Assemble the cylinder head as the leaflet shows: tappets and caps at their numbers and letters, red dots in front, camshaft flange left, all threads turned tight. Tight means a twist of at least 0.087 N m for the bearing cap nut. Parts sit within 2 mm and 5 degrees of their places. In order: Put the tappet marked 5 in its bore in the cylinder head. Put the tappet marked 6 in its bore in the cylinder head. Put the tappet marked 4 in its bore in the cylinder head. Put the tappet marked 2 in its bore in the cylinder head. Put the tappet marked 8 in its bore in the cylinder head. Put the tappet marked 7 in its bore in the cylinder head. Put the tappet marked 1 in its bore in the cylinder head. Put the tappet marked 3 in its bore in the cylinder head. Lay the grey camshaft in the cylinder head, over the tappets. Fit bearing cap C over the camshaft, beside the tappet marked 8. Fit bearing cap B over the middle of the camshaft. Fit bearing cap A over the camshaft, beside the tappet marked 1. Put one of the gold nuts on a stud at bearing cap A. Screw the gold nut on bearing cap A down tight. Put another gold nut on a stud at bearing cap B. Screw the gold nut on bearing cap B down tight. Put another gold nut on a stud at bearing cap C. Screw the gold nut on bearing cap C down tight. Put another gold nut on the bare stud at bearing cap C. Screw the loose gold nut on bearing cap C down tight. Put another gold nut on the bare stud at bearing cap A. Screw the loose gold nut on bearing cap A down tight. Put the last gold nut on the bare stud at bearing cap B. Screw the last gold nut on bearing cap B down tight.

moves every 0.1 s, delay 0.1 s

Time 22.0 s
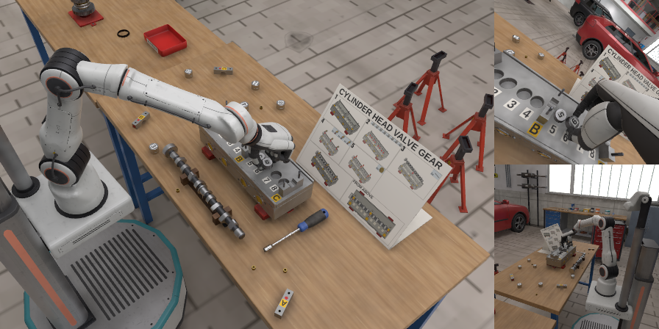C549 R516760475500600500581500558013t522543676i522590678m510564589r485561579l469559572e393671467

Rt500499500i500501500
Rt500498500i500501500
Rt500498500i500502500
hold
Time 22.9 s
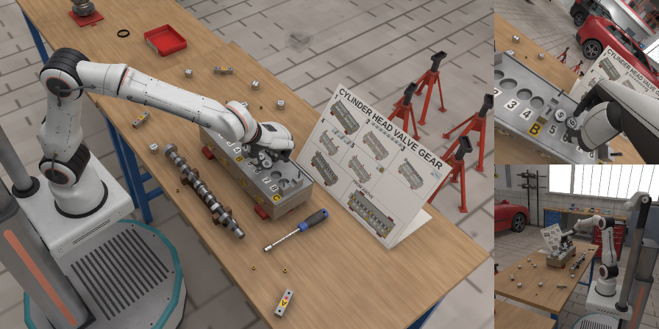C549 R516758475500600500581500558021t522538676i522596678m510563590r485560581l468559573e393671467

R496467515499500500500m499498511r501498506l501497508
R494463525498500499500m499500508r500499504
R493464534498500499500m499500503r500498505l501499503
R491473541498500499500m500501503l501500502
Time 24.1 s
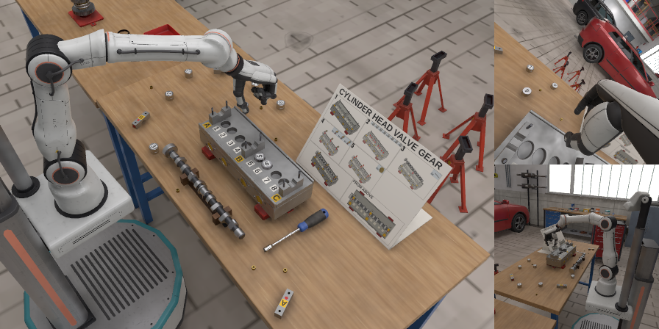C549 R506745526506599490581501558030t521531676i522602678m509561605r486557594l470556585e381668476

R489513548499499498500
R489515547499500498500
R490518547498500498500
R491525541498499498500
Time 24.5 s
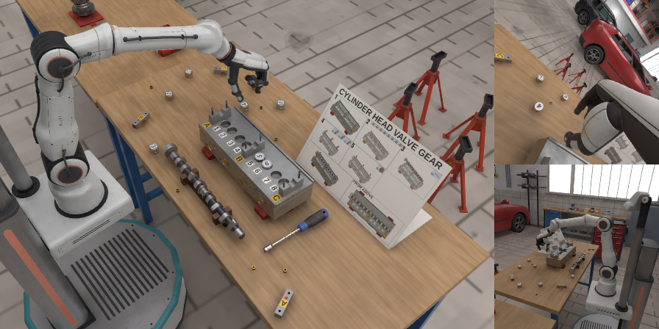C549 R502751547509599486581501558030t521531676i522602678m509561605r486557594l470555584e383669481

R492533536499499498500
R493538530500500498500
R494538525500500499500
R495534519500500499500
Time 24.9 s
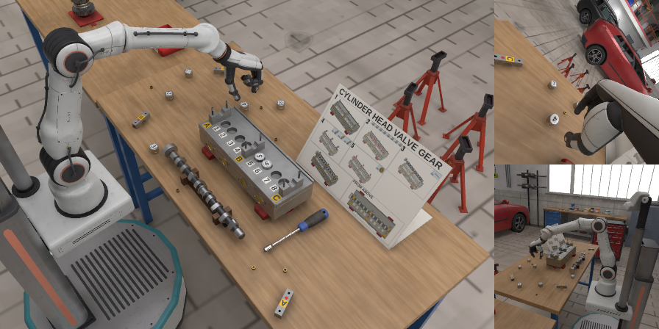C549 R499766562511598483581501558030t521531676i522602678m509561605r486557594l470555584e388671489

R497526511
R498515503
hold
hold
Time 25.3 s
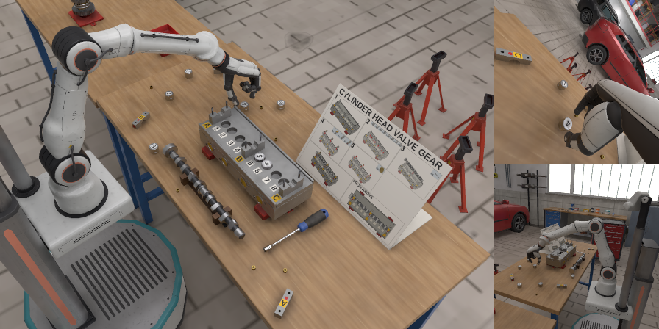C549 R498776567512598483581500558030t521531676i522602678m509561605r486557594l470555584e392673494

R500499499
hold
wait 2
R500499498
hold
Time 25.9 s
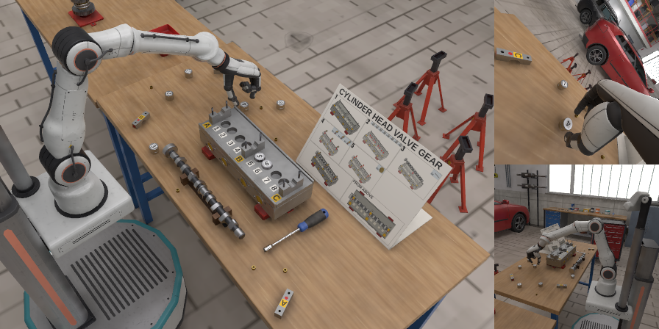C549 R498776567512598484581500558030t521531676i522602678m509561605r486557594l470555584e392673494

hold
hold
R499506499t500505500i500494500
R500512499t500510500i500489500
R500515499t500511500i500488500
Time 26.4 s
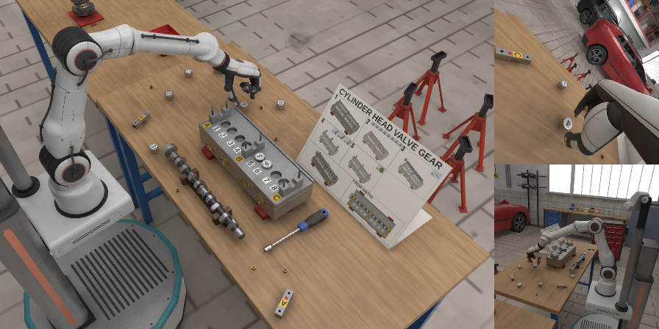C549 R498777567512598484581500558028t522532676i522601678m509561605r486557594l470555584e392673494

R500514499t500502500i500497499
R499508500t501513497i502486496m500500497r500501497l500501498
R499502499t502525492i504475491m500500495r500500496l501500496
Rt503534488i505467487r500500496l501501496
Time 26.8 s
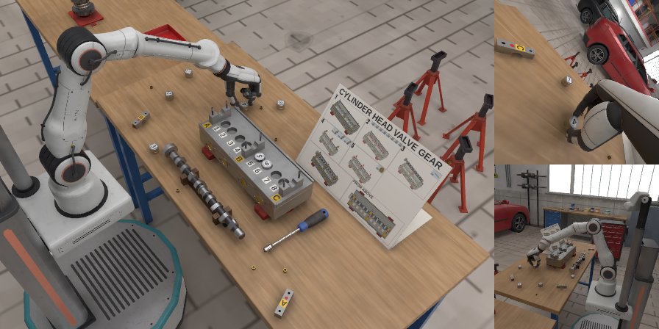C549 R499783567512598483581500558014t522541676i522591677m509562605r486557593l470555584e394675495

Rt503534488i505468488m500500495r500500496l501501496
R500497499m500500496r500500496l501501496
R500490499m500500496r500500496
R501481496t503532489m500500496r499501496l500501497
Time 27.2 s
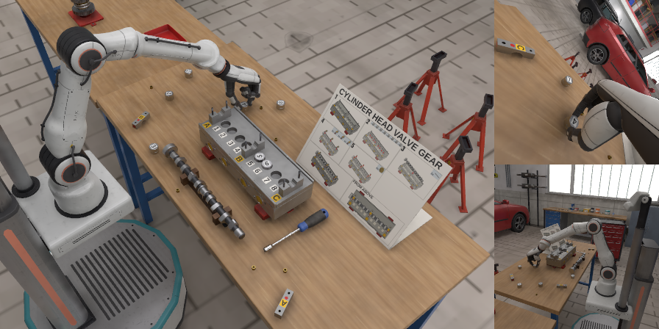C549 R498783567512598483581500558011t521543676i524589677m509562598r486557588l470557579e394674495

R505469488t504529490i502471489m500500496r499501496l500501497
R509461480t504527491i502473490m500500496r499501496l500501497
R512458473t504526492i502475491m500500496r500501497l500501497
R513460468t503524493i503476492m500501497
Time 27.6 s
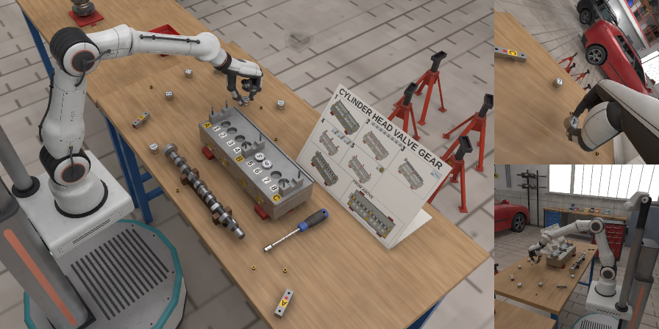C549 R501771562512598484581499558011t521543676i522589677m509562593r486557583l470558575e391672491

R513465462t503523493i503478492m500501497r500502498l500501498
R512471457t503522494i503479493m500502498
R509477453t503521494i504480493r499502499
R506481451499500500500t502520494i503480494r499502499
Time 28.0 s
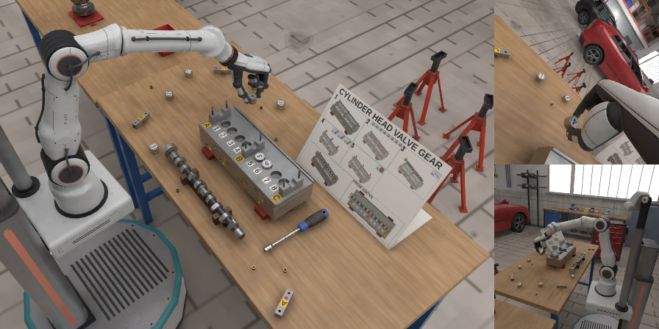C549 R506756546512598484581499558012t522542676i522589677m509563589r486559580l469559572e386670484

R502484449i503481494
R499486449t502519494
R495487448
R490488450
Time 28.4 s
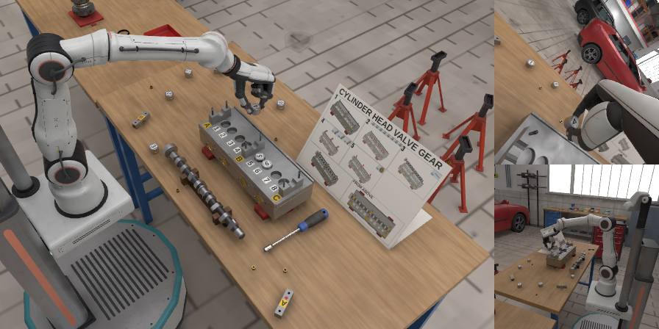C549 R508749524513598484581499559013t522543676i522589677m509564589r486561580l469559572e380668477

R487489452
R486494456t502521494i503479493
R487507467
R491519479
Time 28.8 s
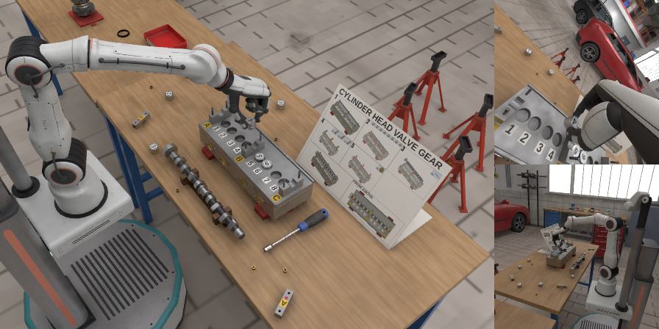C549 R503745503513598484581499559013t522543676i522589677m509564589r485561580l469559572e370666473

R495523490
R498520497
R499512500
hold
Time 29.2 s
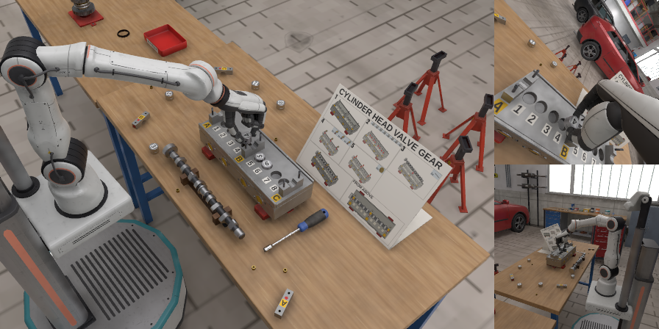C549 R501754497512598484581500559013t522543676i522589677m509564589r485561580l469559572e369666472

hold
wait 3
Rt501520494
R499499501
hold
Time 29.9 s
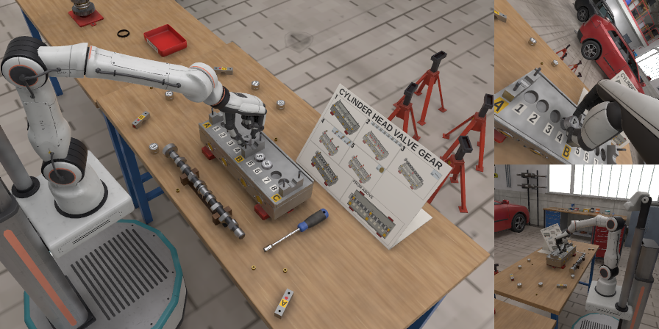C549 R501755497512598483581500558013t522543676i522589677m509564589r485561580l469559572e369666472

hold
hold
R500505500
R500511500
R499512500
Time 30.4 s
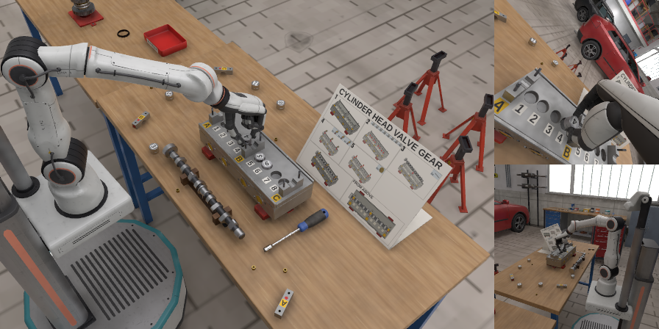C549 R501756497512598483581500558013t522543676i522589677m509564589r485561580l469559572e370666473

R499509499
R499505499
hold
R499500500
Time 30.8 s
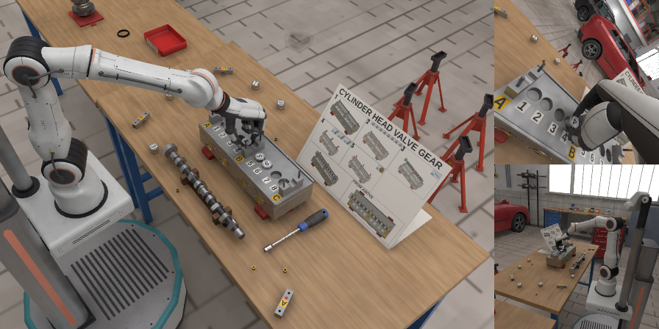C549 R501760497512598483581500558013t522543676i522589677m509564589r485561580l469559572e371666473

hold
Rt501515496i503484495
Rt500505499i501494499
Rt500499500i500501500
Rt500499500i500501500
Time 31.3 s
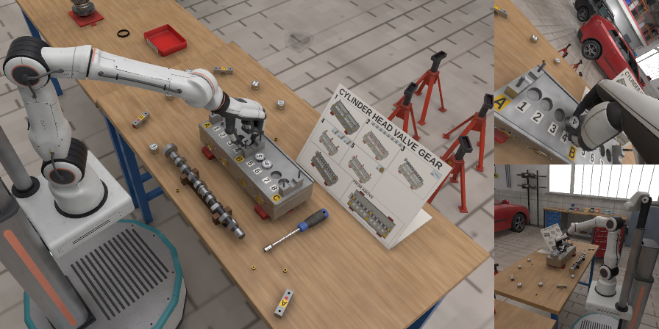C549 R501760497512598483581500558014t521542676i522590678m509564589r485561580l469559572e371666473

Rt500499500i500502500
Rt500499500i500502500
Rt500499500
hold
